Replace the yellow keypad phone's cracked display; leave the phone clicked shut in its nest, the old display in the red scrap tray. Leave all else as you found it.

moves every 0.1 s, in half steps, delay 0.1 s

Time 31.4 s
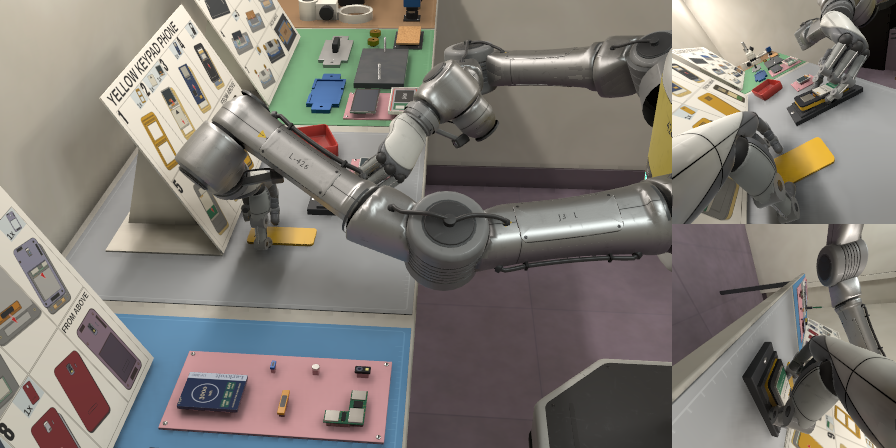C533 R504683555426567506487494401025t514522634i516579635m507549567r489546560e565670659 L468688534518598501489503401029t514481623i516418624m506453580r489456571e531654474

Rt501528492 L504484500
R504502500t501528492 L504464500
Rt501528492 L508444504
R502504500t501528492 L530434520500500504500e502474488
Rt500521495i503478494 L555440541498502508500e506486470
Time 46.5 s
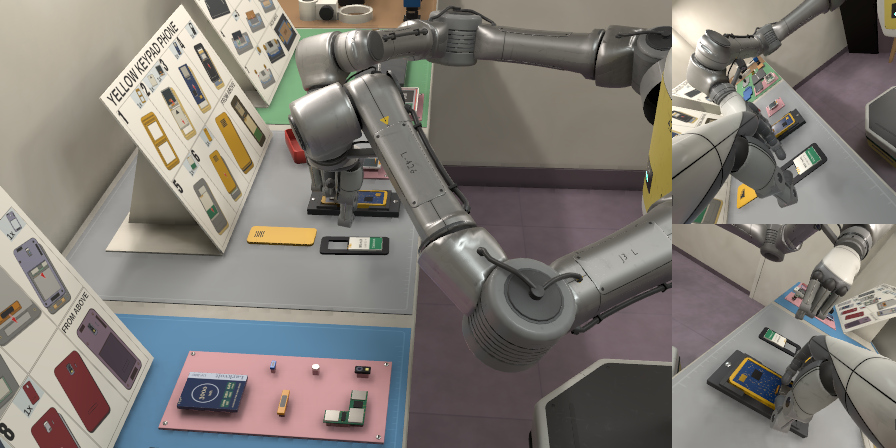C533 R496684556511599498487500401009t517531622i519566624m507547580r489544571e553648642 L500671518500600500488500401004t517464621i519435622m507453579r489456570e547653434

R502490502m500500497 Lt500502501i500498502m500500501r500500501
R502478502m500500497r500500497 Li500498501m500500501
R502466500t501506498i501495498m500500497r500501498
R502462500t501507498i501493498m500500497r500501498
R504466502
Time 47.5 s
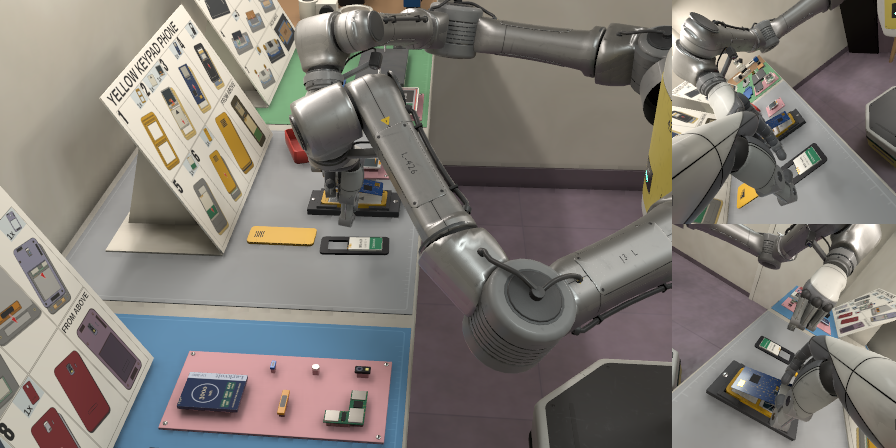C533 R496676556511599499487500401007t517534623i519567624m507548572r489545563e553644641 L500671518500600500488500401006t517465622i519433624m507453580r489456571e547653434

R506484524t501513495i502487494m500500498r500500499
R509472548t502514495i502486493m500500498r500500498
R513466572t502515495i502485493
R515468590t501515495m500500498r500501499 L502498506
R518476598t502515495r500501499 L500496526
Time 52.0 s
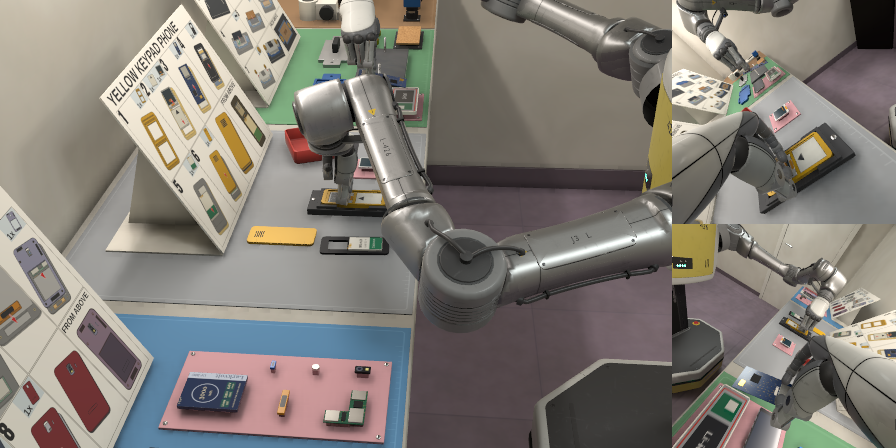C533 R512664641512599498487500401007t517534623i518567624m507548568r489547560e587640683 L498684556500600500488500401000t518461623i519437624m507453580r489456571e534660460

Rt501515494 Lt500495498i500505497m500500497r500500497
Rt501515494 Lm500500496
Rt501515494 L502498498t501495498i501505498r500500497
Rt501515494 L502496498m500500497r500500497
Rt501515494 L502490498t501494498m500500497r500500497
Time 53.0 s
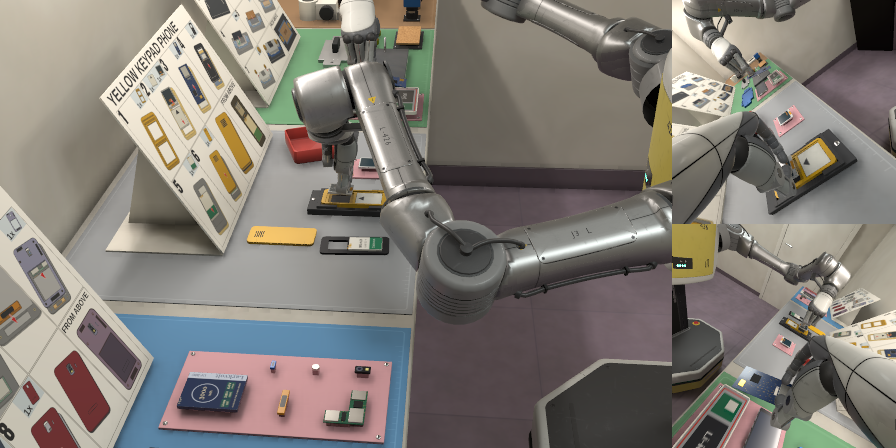C533 R512664641512599498487500401007t517534623i518567624m507548568r489547560e587640683 L498677556500600500488500401000t518459622i519438624m507453572r489455563e534655461

Rt501515494
Rt501515494 Lt500495498i501506497m500499498r500499499
Rt501515494 Lt500497499i501504498m500498499
Rt501515495 L500496502i501503498m500499501r500500501
Rt501515495 L496486516500494500500m500500503r500501503
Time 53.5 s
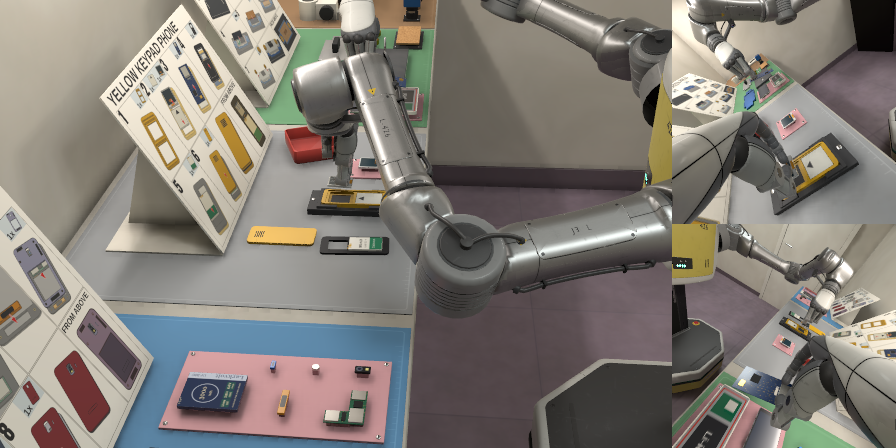C533 R512664641512599498488500401007t517534623i518567624m507548568r489547560e587640683 L498675556500600500488500401000t518459623i519439624m507452569r489454561e534655461

Rt501515495 L492478532500484500500m500501503
R502498498t501515494 L487482546500474500500r500500502
Rt501515494 L485492554502466500500m500500502
Rt501515494 L485498558502464502500t500496498i500504498m500500501
Rt501515494 L483500558500462502500i500505498m500500499r500500499
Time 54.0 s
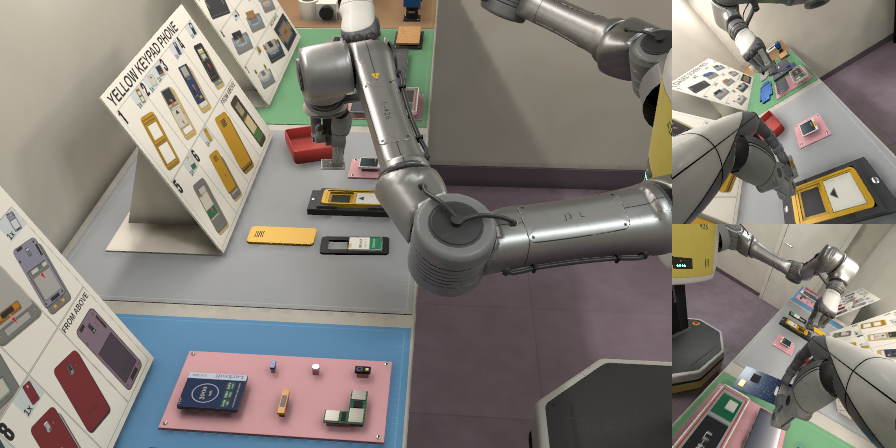C533 R512664641512599498488500401007t517534623i518567624m507548568r489547560e587640682 L494673569501600500513500401000t518459622i519438624m507453573r489455564e531652470

Rt501515494 L483498558500462502500t501495498m500500498
Rt501515495 L483498558502462502500t500494498i501506497m500499497r500499498
Rt501515495 L483498558502462502500t500493498i501507497r500499498
Rt501515495 L483498558502462502500t500493498m500499498r500499498e495486554
Rt501515494 L485498560500462504500
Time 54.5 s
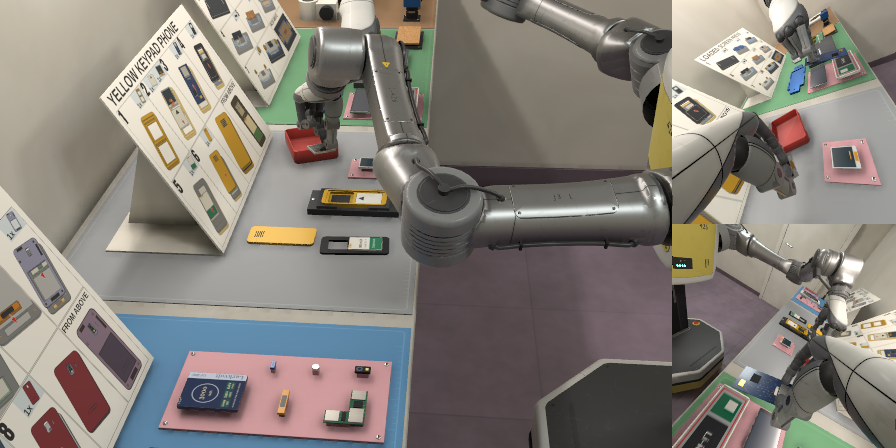C533 R512664641512599498488500401007t517534623i518567624m507548568r489547560e587639683 L488672585502600500547499412000t518459623i519438624m507452569r489454561e530648484

Rt501515494 L485498560500462504500t500494497m500500499
Rt501515494 L483500560500462502500
Rt501515494 L481498558502462502500
Rt501515494 L483498558502464502500
Rt501515495 L485500556500468502500
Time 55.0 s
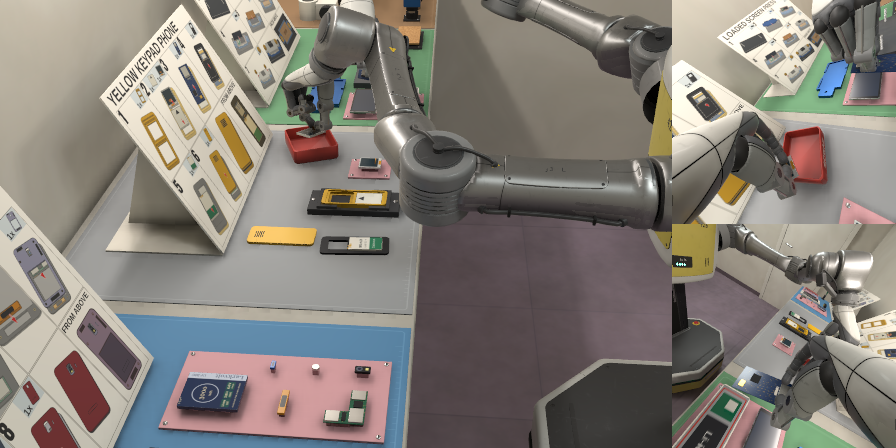C533 R512664641512599498488500401007t517534623i518567624m507548568r489547560e587639683 L483672602501600500574499433000t518459622i519439624m507452568r489454561e531645504

Rt501515495 L487508546500480504500
Rt501515495 L492514532
Rt501515494 L496510516
Rt501515494 Lt500494498i501506497m500500499r500500499
Rt501515494 Lt500497499i501503498m500500501r499500500
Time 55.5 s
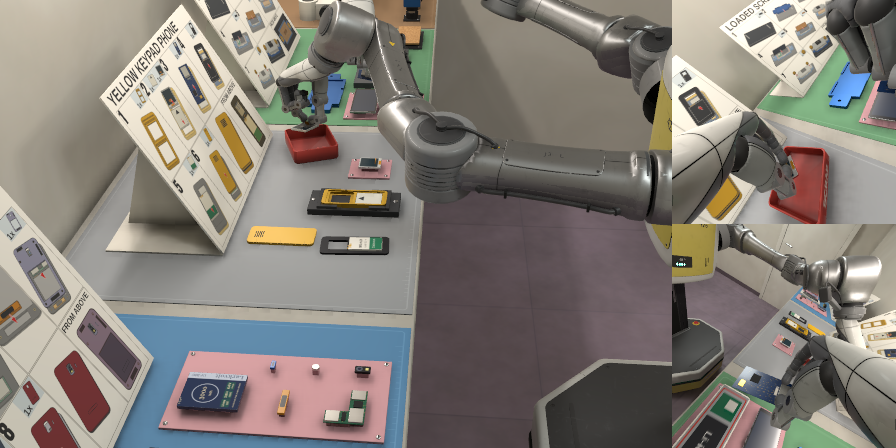C533 R512664641512599498488500401007t517534623i518567624m507548568r489547560e587639683 L481675610500600500580500440000t518459622i519439624m507452568r489454561e533645513

Rt501515494 Lt500497499m500501502r500501502
Rt501515494 L502502498t500497499m500501504r500501503
Rt501515495 L502516498t500497499r500501503
Rt501515495 L502532498t500497499m500500502
Rt501515495 L502540498
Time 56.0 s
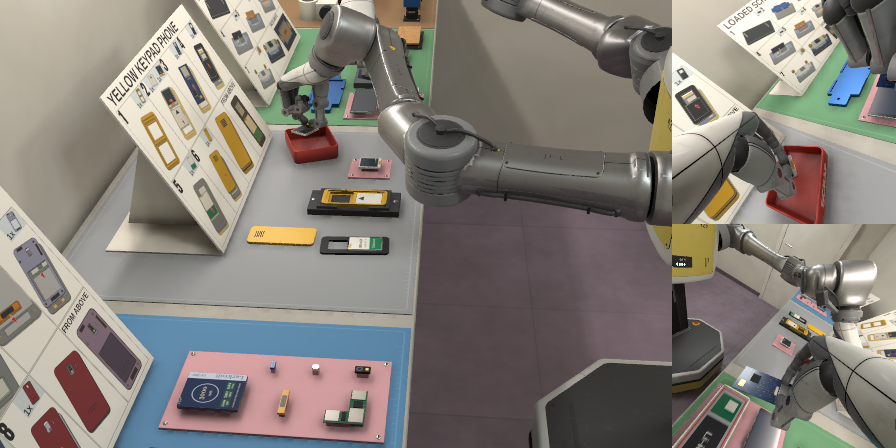C533 R512664641512599498487500401007t517534623i518567624m507548568r489547560e587639683 L481679610500600500580500440000t518459622i519438624m507453572r489455564e533647513

Rt501515494 L502538498
Rt501515494 L502528498
Rt501515494 L502518496
Rt501515494 L502510496
Rt501515494 Lt500498499i500502499m500500501r500500501
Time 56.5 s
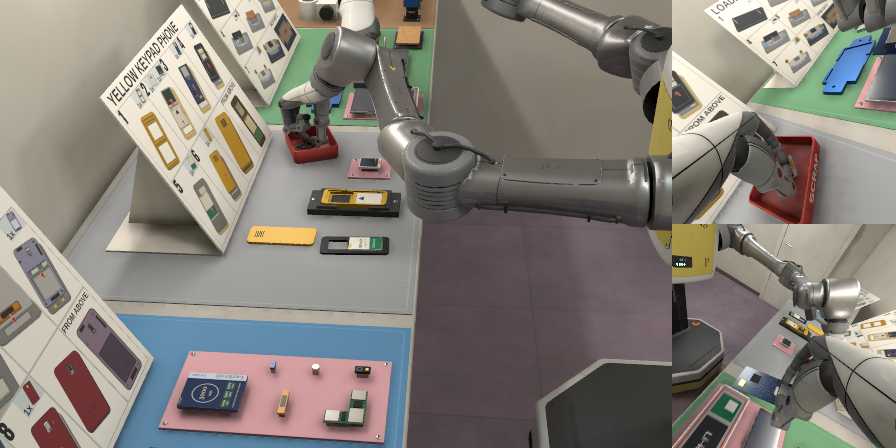C533 R512664641512599498487500401007t517534623i518567624m507548568r489547560e587639683 L481686610500600500580500440000t518460622i519439623m507452572r489455564e533652512

Rt501515495 Lt500499500i500501500r500500501
Rt501515495 Lt500501500i500499500m500500499r500500499
Rt501515495 Lm500500499r500500499
Rt501515494 Lt500501500i500498500
Rt501515494 Lt500502500
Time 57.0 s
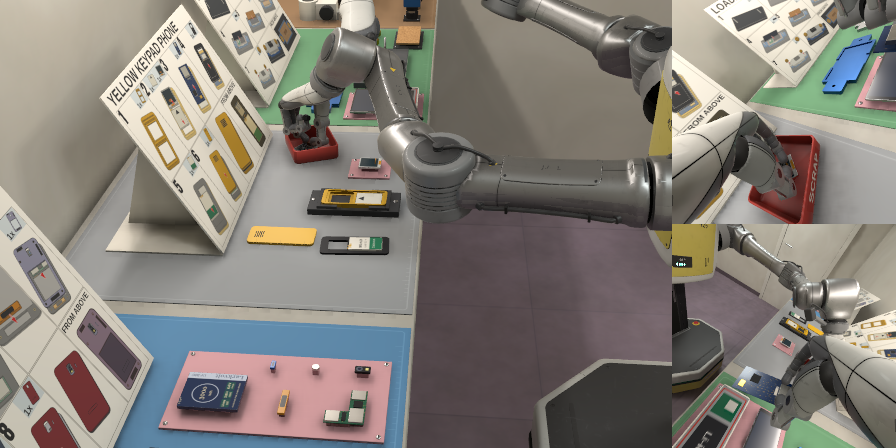C533 R512664641512599498487500401007t517534623i518567624m507548568r489547560e587639683 L481686610500600500580500440000t518460622i519438623m507453572r489455564e533652512

Rt501515494 Lt499504500i499496500
Rt501515494 Lt499504500i499496500
Rt501515494 Lt499504500m500500503r500501503
Rt501515494 Lt500502500m500500505r500501505
Rt501515495 Lm499500506r500501505
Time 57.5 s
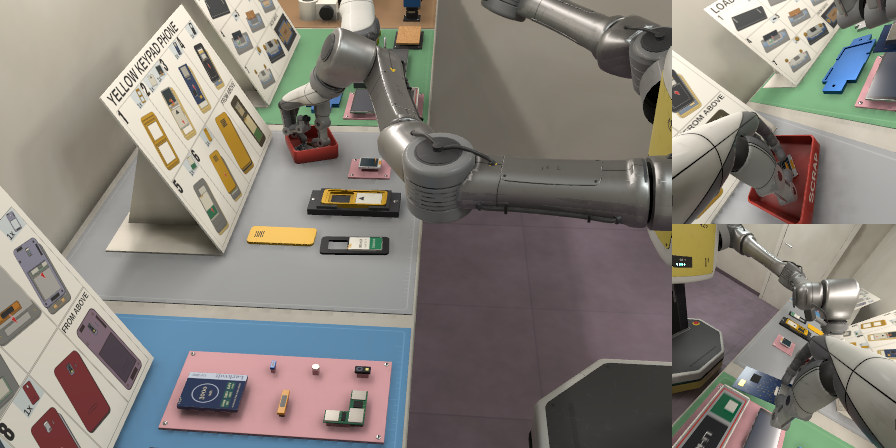C533 R512664641512599498488500401007t517534623i518567624m507548568r489547560e587639683 L481686610500600500580500440006t517465622i518433623m507453575r489456567e533652512

Rt501515495 Lm499500505r500501504
Rt501515495
Rt501515494 Lm500500502
Rt501515494 Lr500500501
Rt501515494 L502492498
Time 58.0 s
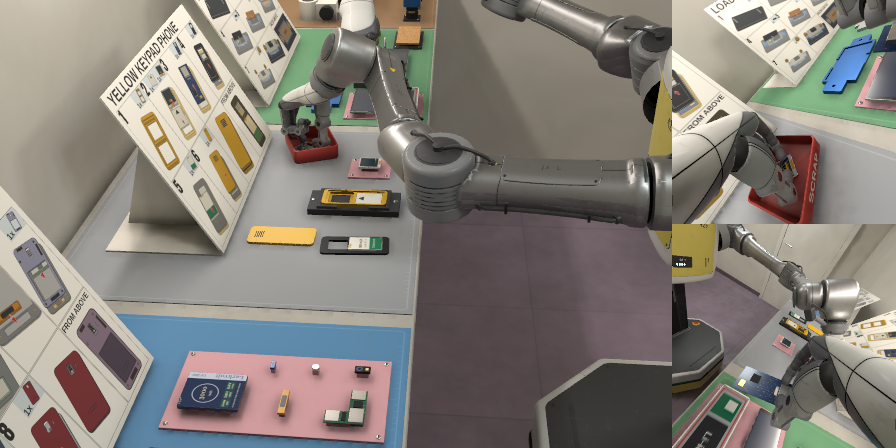C533 R512664641512599498488500401007t517534623i518567624m507548568r489547560e587639683 L481686610500600500580500440006t517466622i518432624m507453580r489457571e533652512

Rt501515494 L502468498
Rt501515494e496502496 L502446498500502500500e502462508
Rt501515495 L506440494500514500500
Rt501515495 L512446490500526500500
Rt501515495 L520460482500532500500
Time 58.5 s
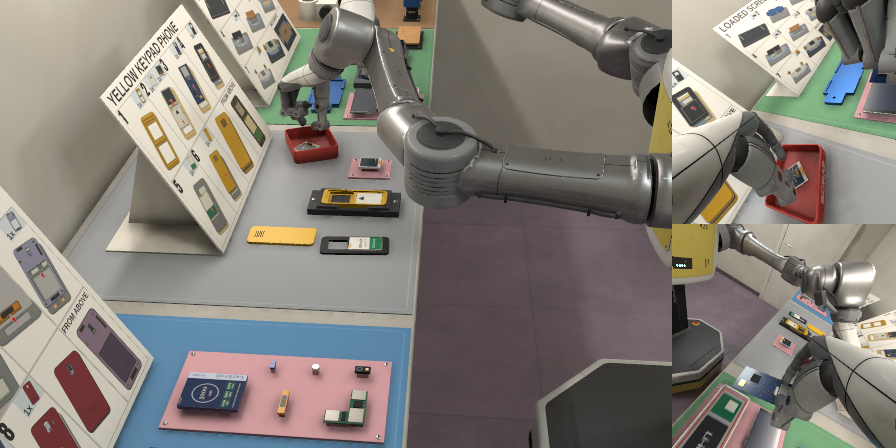C533 R512664641512599498488500401007t517534623i518567624m507548568r489547560e587639683 L482674609500600500573500432006t517466622i518432624m507453580r489457571e533645511

Rt501515494 L528474476500536500500
Rt501515494 L534486473500538498500
Rt501515494 L536492473500538498500
Rt501515494 L536496473500536498500
Rt501515494 L536500471500536498500
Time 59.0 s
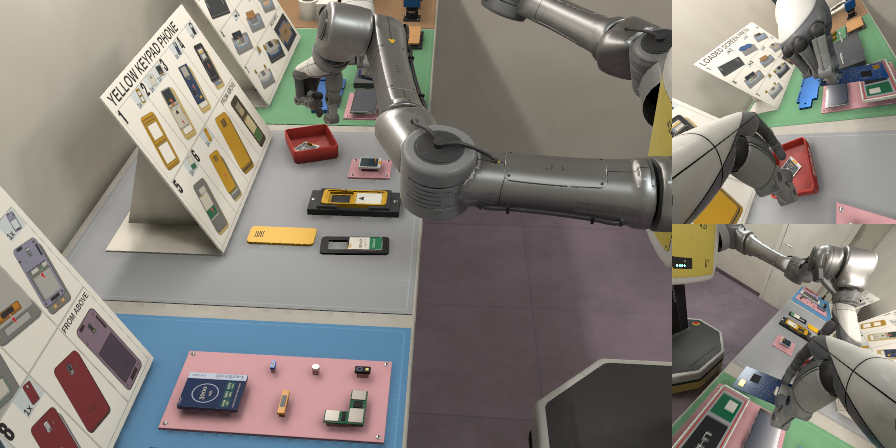C533 R512664641512599498487500401007t517534623i518567624m507548568r489547560e587639683 L490671603499600500546500411006t517466622i518432624m507453580r489457571e531645500

Rt501515495 L536500471500538498500
Rt501515495 L536500471500538498500
Rt501515495 L538498473500538498500
Rt501515494 L536498471500538498500
Rt501515494 L536498471500536498500
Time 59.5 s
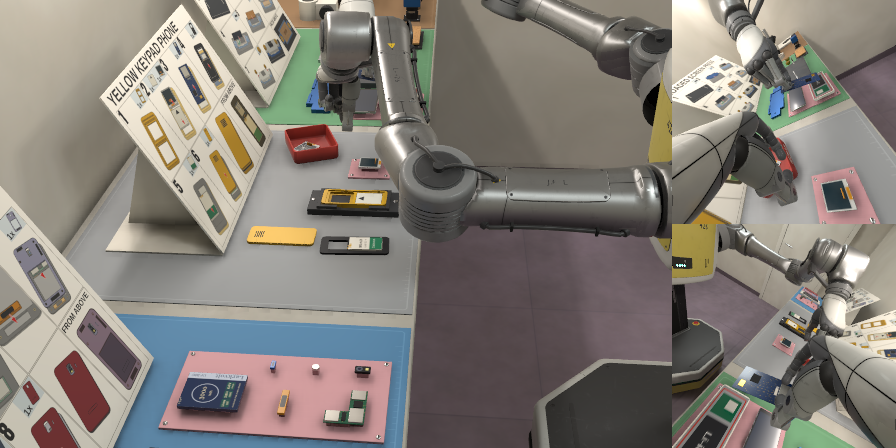C533 R512664641512599498487500401007t517534623i518567624m507548568r489547560e587639683 L500671595499600500512500401006t517466622i518432624m507453580r489457571e530648492

Rt501515494 L538500471500536498500
Rt501515494 L540500469498530498500
Rt501515494 L543504467498522498500
Rt501515495 L534514475500512498500e500514476
Rt500515495 L520522482e500512482
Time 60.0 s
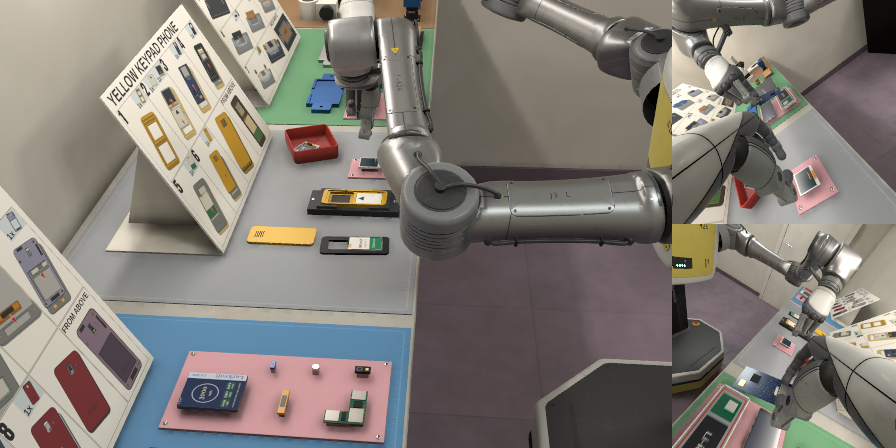C533 R512664641512599498487500401007t517534623i518567624m507548568r489547560e587639683 L510672588499600500488500401006t517466622i518432624m507453580r489457571e530651485

Rt500515495 L510518490e500512494
Rt501515494
Rt501515494
Rt501515494
Rt500515494 L502500498
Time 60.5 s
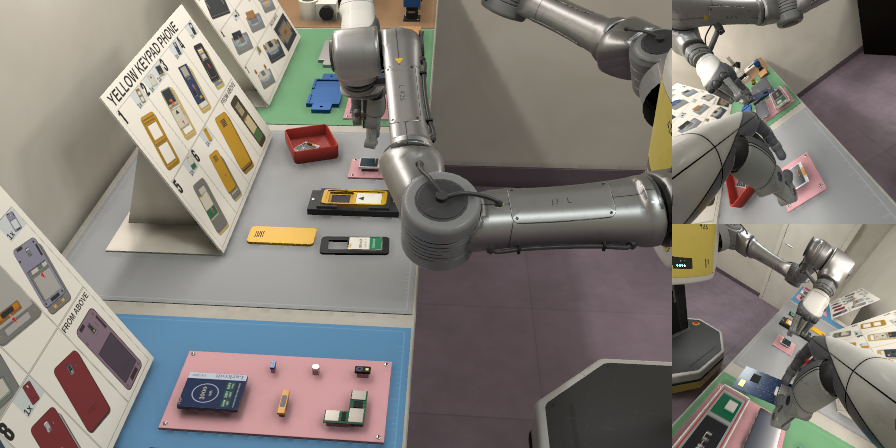C533 R512664641512599498488500401007t517534623i518567624m507548568r489547560e587639683 L511674587500600500488500401006t517466622i518432624m507453580r489457571e530653483

Rt500515494 L504514498
Rt500515494 L504530498
Rt500515495 L502536498
Rt500515495 L502534498
Rt500515495 L504526498500502502500
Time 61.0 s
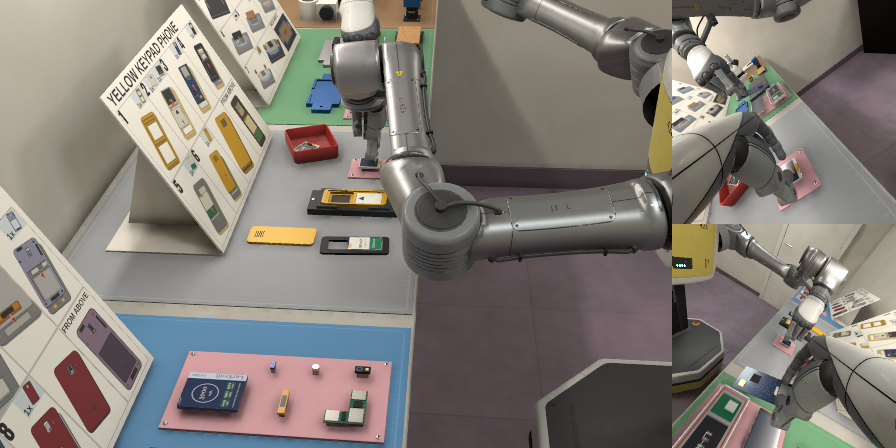C533 R512664641512599498487500401007t517534623i518567624m507548568r489547560e587639683 L511682587500600500488500401006t517466622i518432624m507453580r489457571e530657483

Rt500515494 L504518498
Rt500515494 L502508498500500500500
Rt500515494
Rt500515494
Rt500515494 Lt500498500i500501500
Rt500515494 Lt501495500i500505500
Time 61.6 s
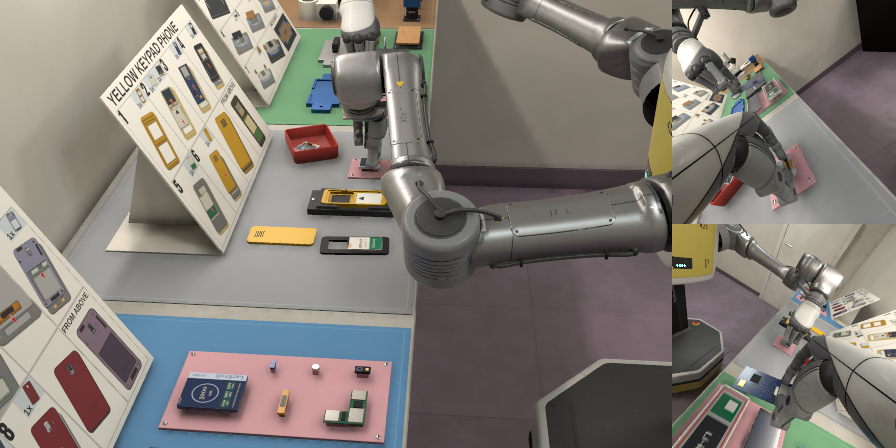C533 R512664641512599498487500401007t517534623i518567624m507548568r489547560e587639683 L511684587500600500488500401006t517465622i518432624m507453580r489457571e530659482

Rt500515495 Lt501495500
Rt500515495 Lt501495500i501505500
Rt500515494 Lt501495500i501505500
Rt500515494 Lt500499499i500501499
Rt500515494 Lt500496498i500503498m500500499r500500499
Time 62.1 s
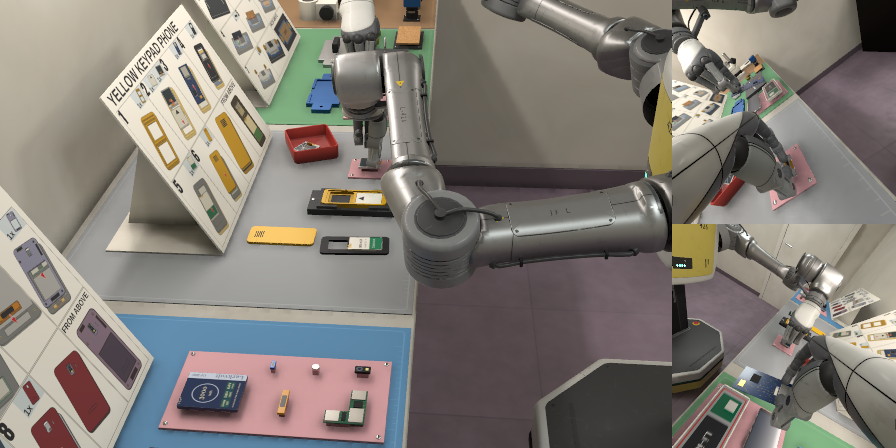C533 R512664641512599498488500401007t517534623i518567624m507548568r489547560e587639683 L511684587500600500488500401000t518460623i519437624m507453580r489457571e530659482

Rt500515494 Lt500495498i500504498m500500497r500500497
Rt500515494 Lm500500496
Rt500515494 Lr500500497
Rt500515495 Lm500500497r500500497
Rt500515495 L502496498m500500497
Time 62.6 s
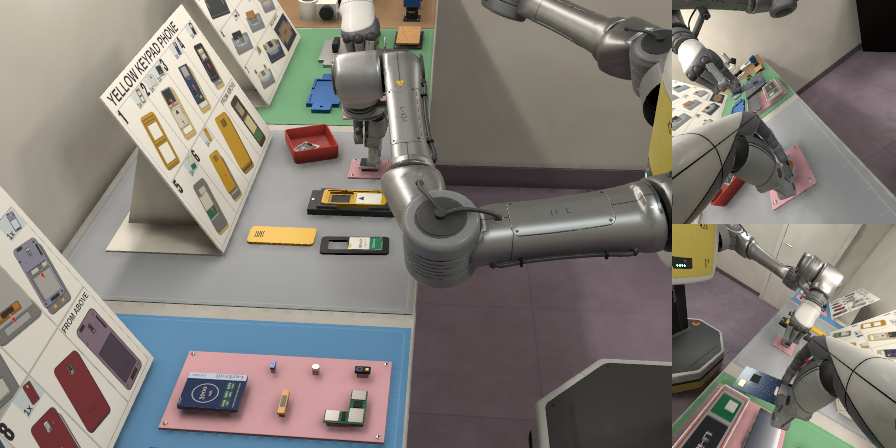C533 R512664641512599498487500401007t517534623i518567624m507548568r489547560e587639683 L511684587500600500488500401000t518460622i519438623m507453575r489457567e530659482

Rt500515495 L502490498m500500497r500499498
Rt500515494 L502478498t501494498i501505498r500499498
Rt500515494 L502466498m500499497r500499498
Rt500515494 L502462498t500496499i501504499r500499498
Rt500515494 L502466498t500497499i500503499m500500499r500499499
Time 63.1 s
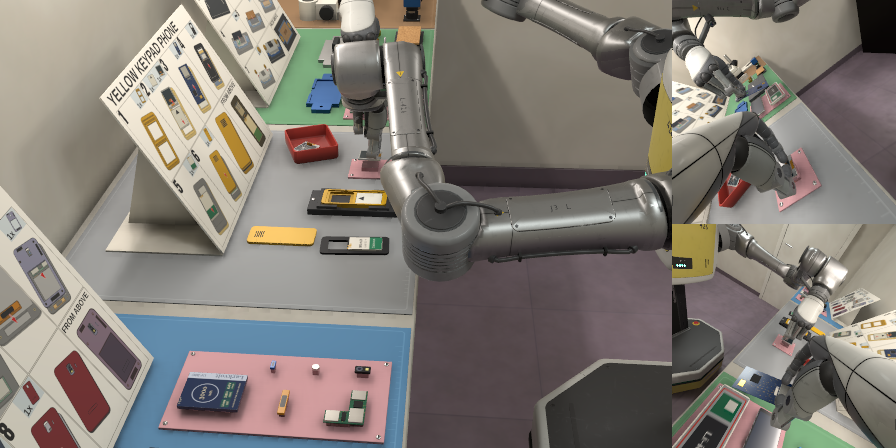C533 R512664641512599498488500401007t517534623i518567624m507548568r489547560e587639683 L511678587500600500488500401000t518459622i519438624m507452571r489455564e530655483

Rt500515494 L502478498m500500501
Rt500515494 Lm500500502r500500501
Rt500515495 Lm500500502
Rt500515495
Rt500515495 L500498494
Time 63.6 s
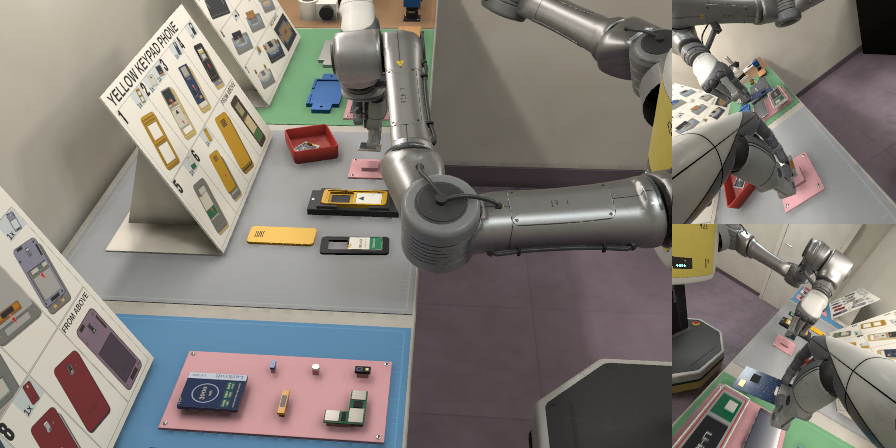C533 R512664641512599498487500401007t517534623i518567624m507548568r489547560e587639683 L511676587500600500488500401000t518459622i519438624m507452573r489455564e530654483

Rt500515494 L492498476
Rt500515494 L481498454
Rt500515494 L473498430
Rt500515494 L467498415
Rt500515494 L465498413498498500500t500497499i501504498r500500501
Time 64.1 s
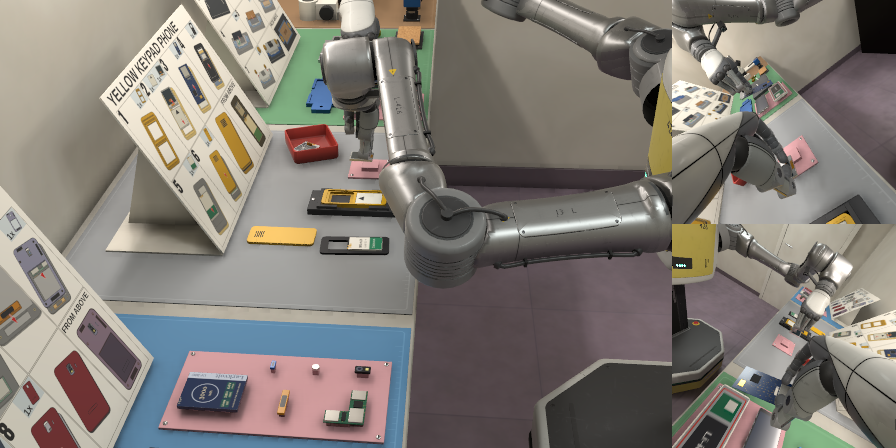C533 R512664641512599498488500401007t517534623i518567624m507548568r489547560e587639683 L505675573500600500488500401000t518459622i519438624m507452573r489455564e531655473

Rt500515494 L467500417t500496499e511500446
Rt500515494 L471504428t500496498i501505497m500500499r500500499e509500458
Rt500515495 L477512442t500497499i500503498e509504466
Rt500515495 L487520466t500497499
Rt500515495 L496522486t500497499m500500501r500500501
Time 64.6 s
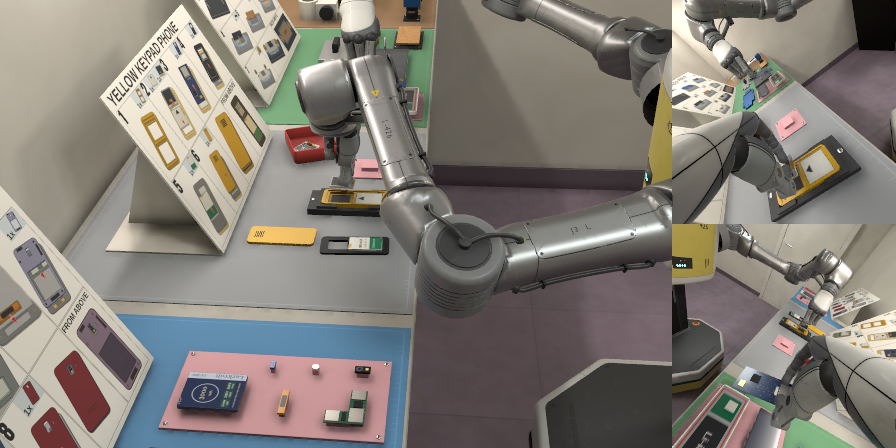C533 R512664641512599498487500401007t517534623i518567624m507548568r489547560e587639683 L498678556500600500489500401000t518459622i519438624m507452572r489455564e534656461

Rt500515494 L502514496t500497499
Rt500515494
Rt500515494
Rt500515494
Rt500515494 L502500498
Rt500515494 L500504498504502496500
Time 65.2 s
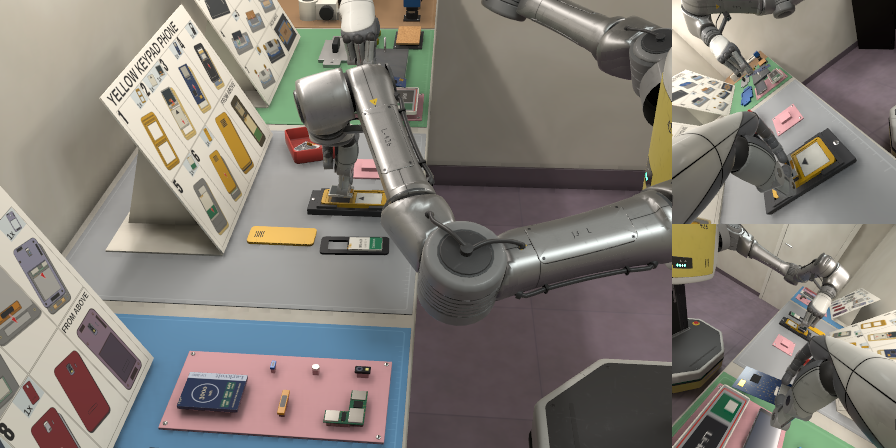C533 R512664641512599498488500401007t517534623i518567624m507548568r489547560e587639683 L498680556500600499489499401000t518459623i519438624m507453573r489455565e534657460

Rt500515494 L500508496506504494500
Rt500515495 L500510496504504496500
Rt500515495 L500510498502502498500
Rt500515495 L502508498
Rt500515494 L502506498
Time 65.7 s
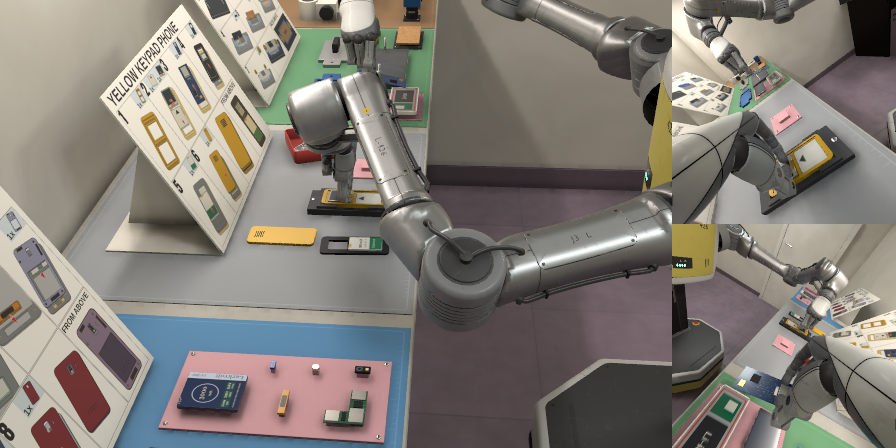C533 R512664641512599498488500401007t517534623i518567624m507548568r489547560e587639683 L498683556503600502486503401000t518459623i519438624m507453573r489455565e534660460

Rt500515494 L500504498
Rt500515494 L500500500
Rt500515494 L500500502t500497499
Rt500515494 L500500502t500497499
Rt500515494 L502500498
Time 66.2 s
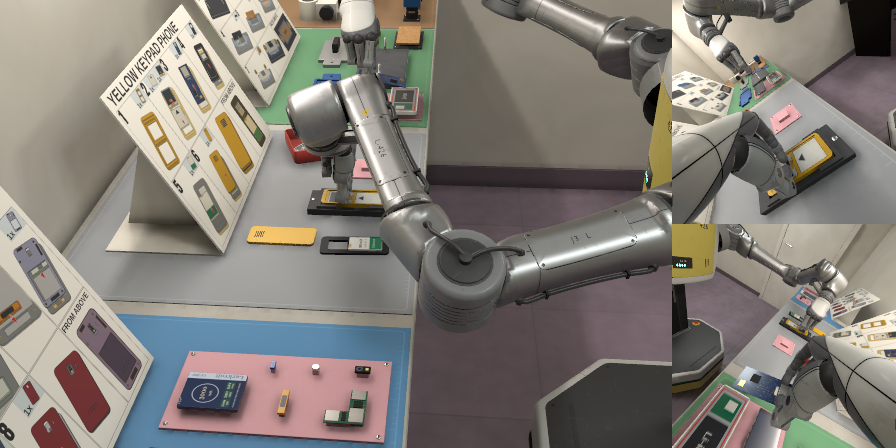C533 R512664641512599498488500401007t517534623i518567624m507548568r489547560e587639683 L498684556503600502486503401000t518459622i519438623m507453573r489455565e534660461

Rt500515494 Lt500496499i501504499
Rt500515495 L502500496t500495498i501505498m500500499r500500499
Rt500515495 Lt500494498m500499498r500499498
Rt500515495 Lt500494498i501506498m500500497r500499497
Rt500515494 Lt500493497i501507497m500500497r500499497
Rt500515494 Lt500493497m500499497
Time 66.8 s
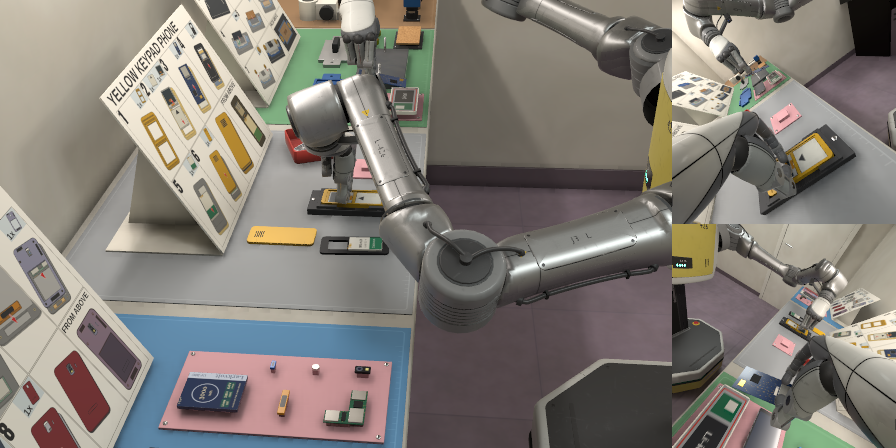C533 R512664641512599498487500401007t517534623i518567624m507548568r489547560e587639683 L498684556503600502486503401000t518459623i519438624m507452570r489454562e534660460

Rt500515494 L502498498t500493497
Rt500515494 Lt500495498i501505498
Rt500515494 Lt500498499i500502499m500501501
Rt500515494 Lt500501500i500499500
Rt500515494
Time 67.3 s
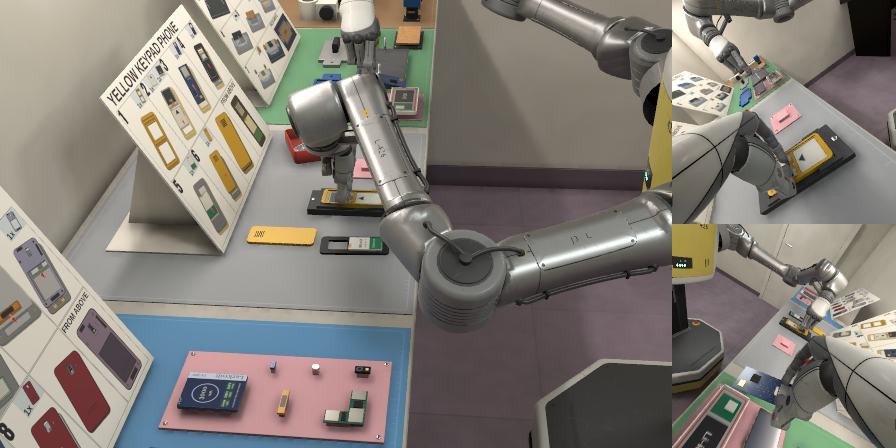C533 R512664641512599498488500401007t517534623i518567624m507548568r489547560e587639683 L498684556503600502486503401000t518459622i519438623m507452569r489454561e534660460

Rt500515495 Lt500501500i500498500
Rt500515495 Lt500502500
Rt500515494 Lt499505500i499497500m500500502r500501502
Rt500515494 Lm500501506r500501505
Rt500515494 Lm500501508r500501506
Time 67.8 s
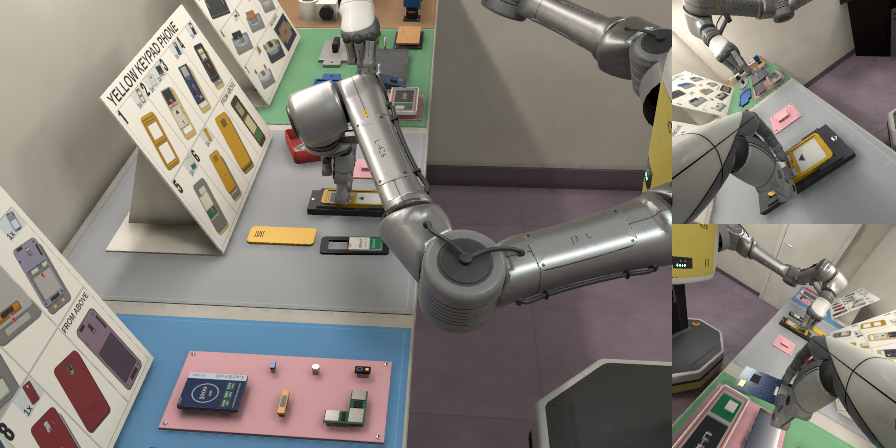C533 R512664641512599498488500401007t517534623i518567624m507548568r489547560e587639683 L498684556503600502486503401004t517464622i518434624m507453571r489455563e534660460

Rt500515494 Li500499500m500500507r500501506
Rt500515494 L502496498m500500505r500501505
Rt500515494 L502494498r500501504
R502498494t500515495 L502490498
R496500468500500498500t500515495 L502480498
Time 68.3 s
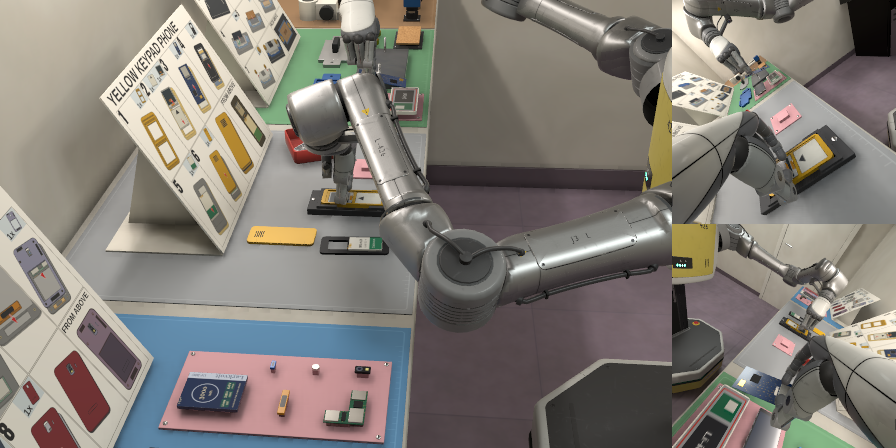C533 R512664641512599498487500401007t517534623i518567624m507548568r489547560e587639683 L498683556503600502486503401005t517465622i518433624m507453579r489456571e534660460

R491504438t500515495 L502472496t500502500i500499500
R485508414500502496500t500515494m500501500 L502460488t499505500i499495500m500500501
R482508398498502494500t500515494 L506452476t499508500i499492500
R482508392498502494500t500515494 L513466448498500502500t498510500i498490500
R482508392498502496500t500515494 L517488422498498502500t498511500i499490500
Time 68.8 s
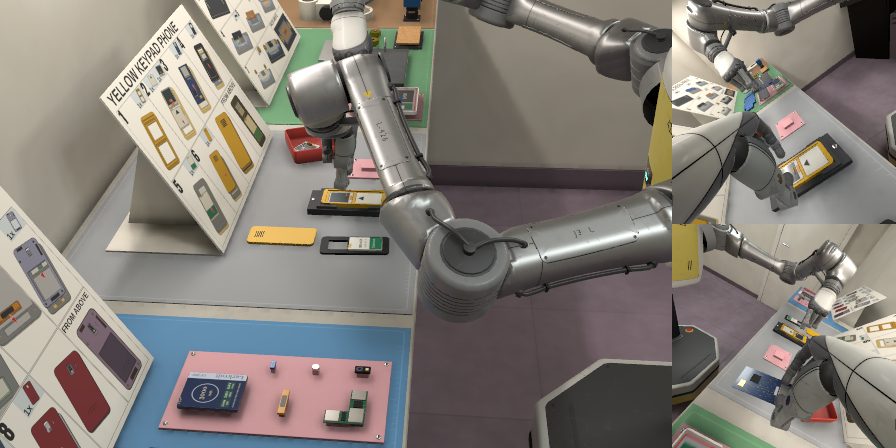C533 R507667618516599498486500401008t517534623i518567624m507549568r489547560e577641675 L499673550502600501487502401017t516473622i517425624m507453580r489456571e535655456

R482508390498502496500t500515494e449506451 L519502410
R482508392498502496500t500515494e449500447 L519508410498500500500
R482510392498502496500t500515494 L517510420
R482510394498502496500t500515495 L515508432
R482510394498502496500t500515495 L511506446498500498500
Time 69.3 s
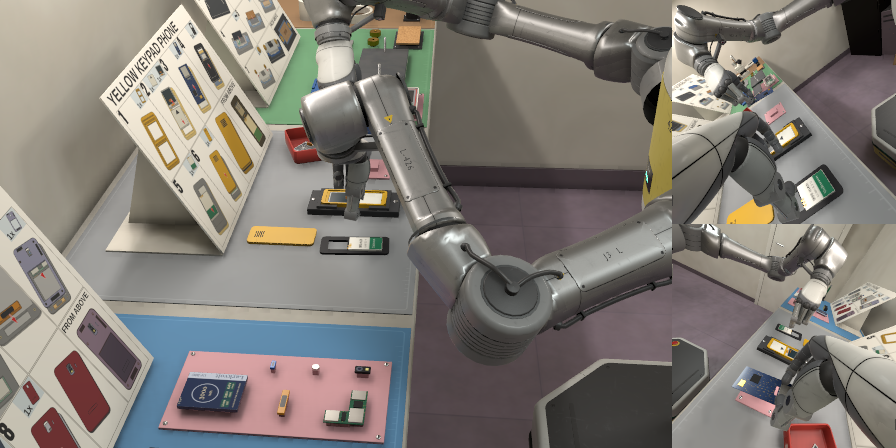C533 R502670589522598497485500401008t517534623i518567624m507549568r489547560e564642660 L503675528501600501487501401028t515480622i517418624m507453580r489456571e544657438

R482510394496502496500t500515495 L511504460
R482508396t500515494e459502429 L506500480498500500500
R484510400498502500500t500515494e461500427 Le500494500
R485518416t500515494e467508435 L502498500
R489528438t500515494e479514454
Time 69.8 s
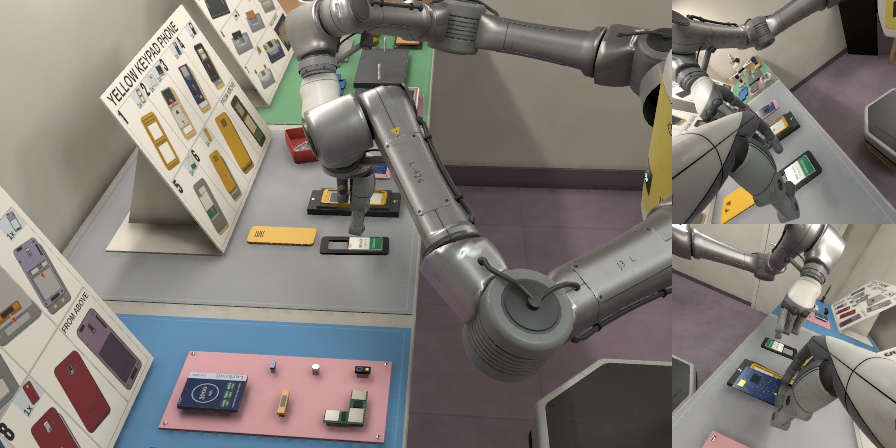C533 R497674561525597495484499401008t517534623i518567624m507549568r489547560e553643642 L504676522502600500488500401028t515480622i517418624m507453580r489456571e547656434

R497530466t499515494
R500528492t499515494
R502516502t499515494
Rt499515494
Rt499515495
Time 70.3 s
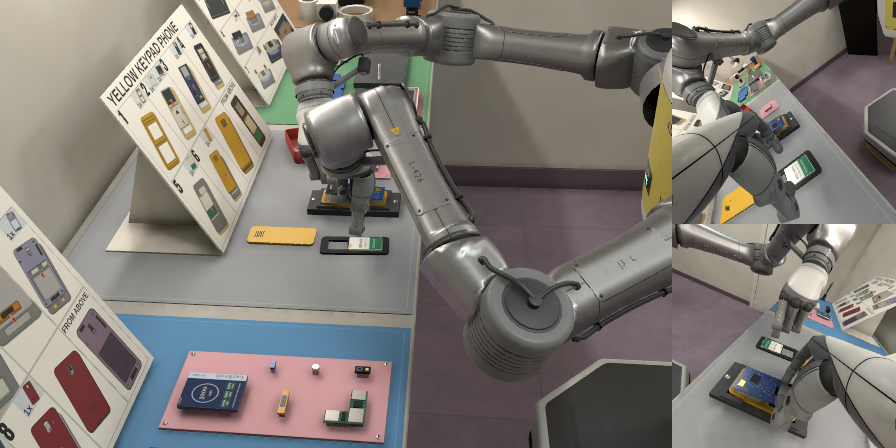C533 R496679556524597495484499401008t517534623i518567624m507549568r489547560e552646639 L504676522502600500488500401028t515480622i517418624m507453580r489456571e547656434

Rt499515495
Rt499515494
Rt499515494
R502500502t499515494 L502498504
R502500504t499515494
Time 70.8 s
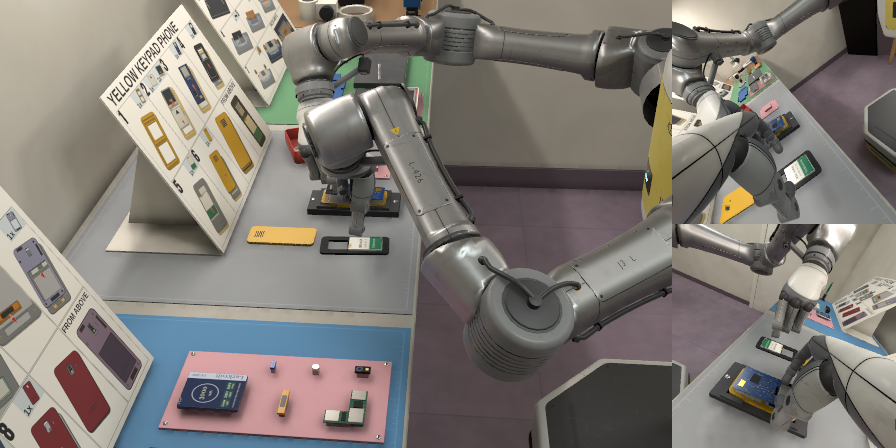C533 R496680556524597495484499401008t517534623i518567624m507549568r489547560e552647639 L504676523502600500488500401028t515480622i517418624m507453580r489456571e547656434

Rt499515494 L502498504
Rt499515494
Rt499515494
Rt499515495
R502500502500498498500t499515495
R502504500498496492500t499515494
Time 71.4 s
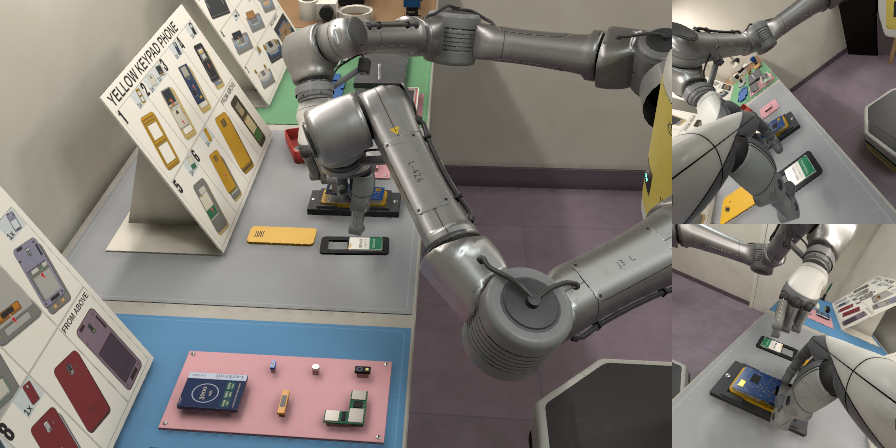C533 R496680557525597495484499401008t517534623i518567624m507549568r489547560e552647639 L504676523502600500488500401028t515480622i517418624m507453580r489456571e546656434

R500508500498496490500t499515494
R500510500t499515494
R502510500t499515494
R502510500t499515494
R502506500t499515494
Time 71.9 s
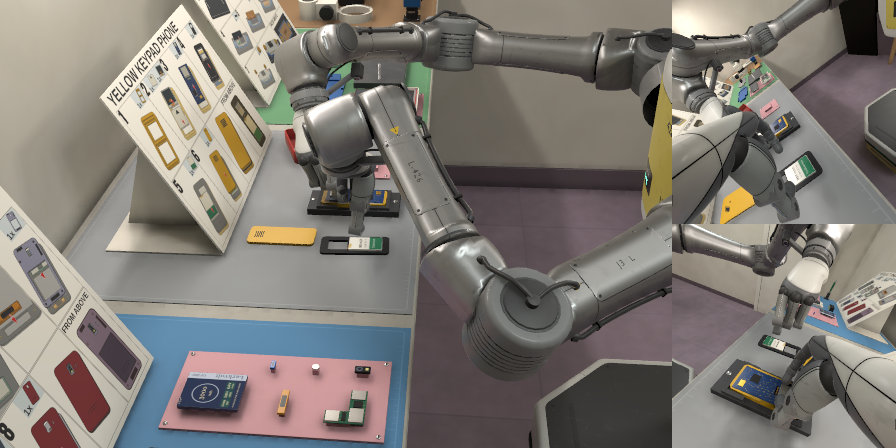C533 R496683557529596495486499401008t517534623i518567624m507549568r489547560e551649637 L504676523502600500488500401028t515480622i517418624m507453580r489456571e546656434

R504502502t499515494
Rt499515495
R506498502t499515494
Rt499515494
R502498500t499515494
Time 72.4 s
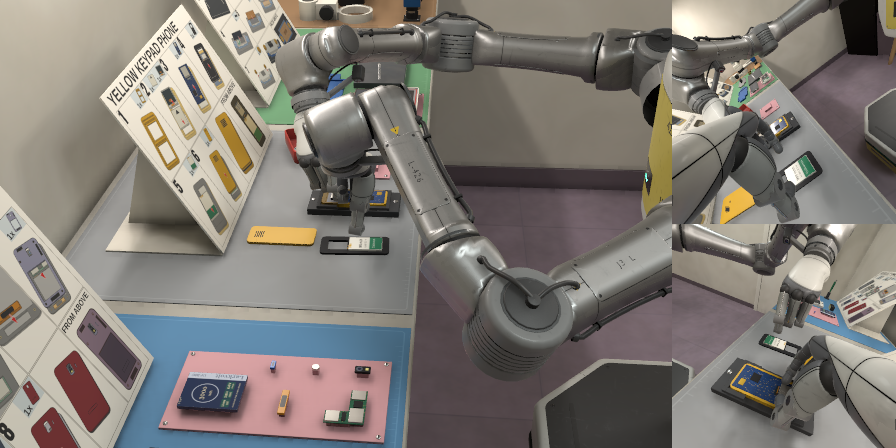C533 R497683557529596495486499401008t517534623i518567624m507549568r489547560e551649638 L504676523502600500488500401028t515480622i517418624m507453580r489456571e546656434

R500498500t499515494
Rt499515494
Rt499515494
Rt499515495
Rt499515495
Rt499515494
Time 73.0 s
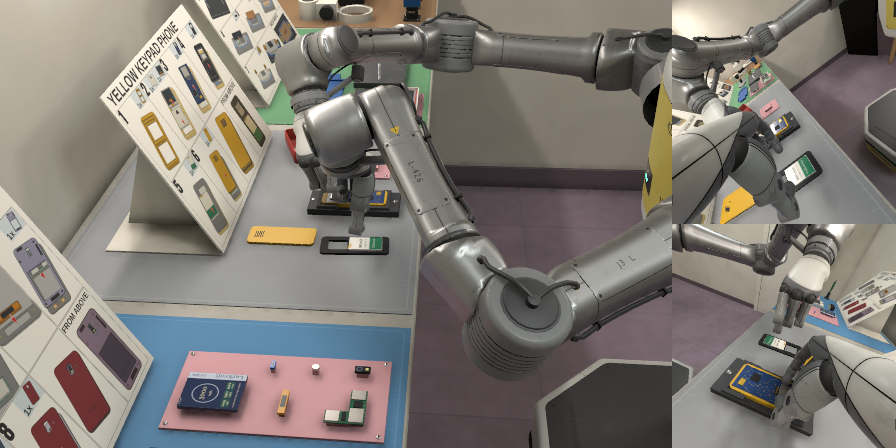C533 R496683556529596495486499401008t517534623i518567624m507549568r489547560e551649637 L504676523502600500488500401028t515480622i517418624m507453580r489456571e546656434

Rt499515494
Rt499515494
Rt499515494
Rt499515494
Rt499515494
Rt499515494
Rt499515494
Rt499515495
Rt499515495
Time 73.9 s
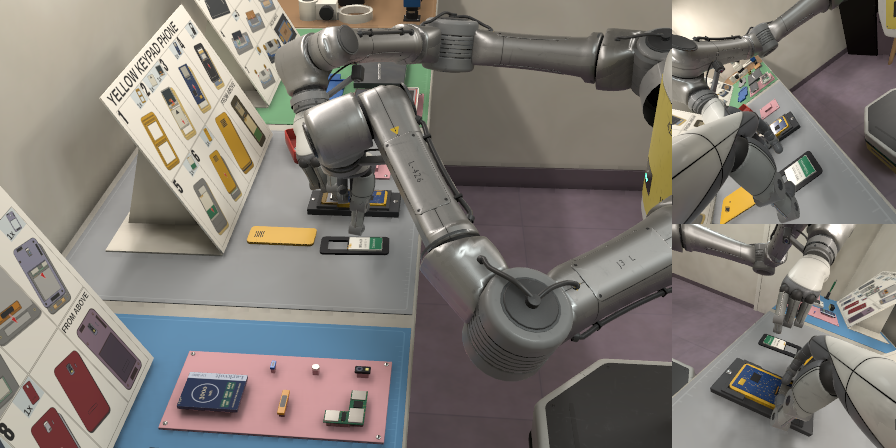C533 R496683556529596495486499401008t517534623i518567624m507549568r489547560e551649637 L504676523502600500488500401028t515480622i517418624m507453580r489456571e546656434

Rt499515494
Rt499515494
Rt499515494
Rt499515494
Rt499515494
R500500502t499515494
R500500502500502500500t499515494
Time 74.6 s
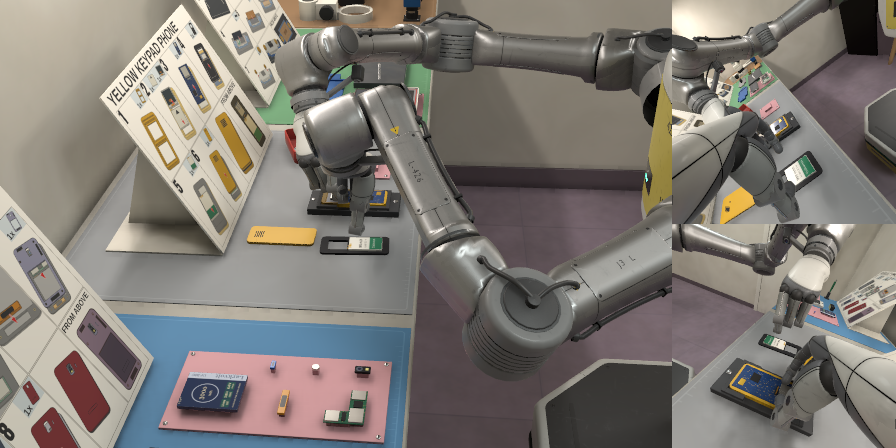C533 R496683556529596495486499401008t517534623i518567624m507549568r489547560e551649637 L504676523502600500488500401028t515480622i517418624m507453580r489456571e546656434

Rt499515494
R502498500t499515494
Rt499515494
Rt499515494
Rt499515494
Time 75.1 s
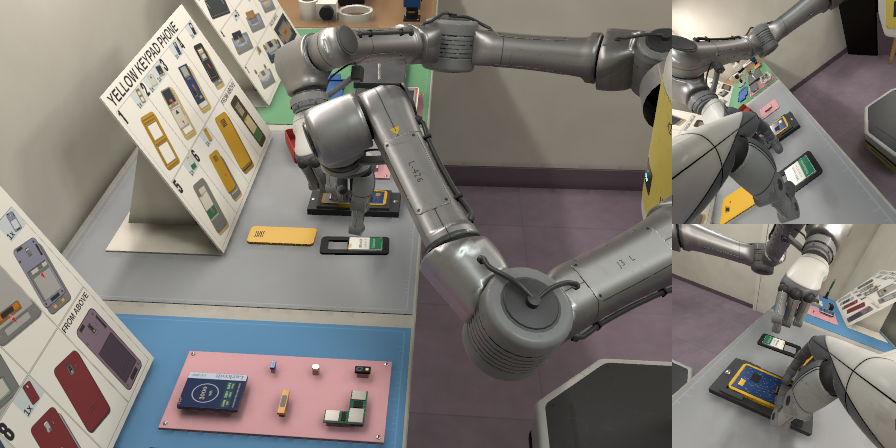C533 R496683556529596494485499401008t517534623i518567624m507549568r489547560e551649637 L504676523502600500488500401028t515480622i517418624m507453580r489456571e546656434

Rt499515495
Rt499515495
Rt499517494i503484492 L504504502500498500500
Rt499517493i503483492 L504522508500494500500
Rt499511496i502489495 L504538512500492500500
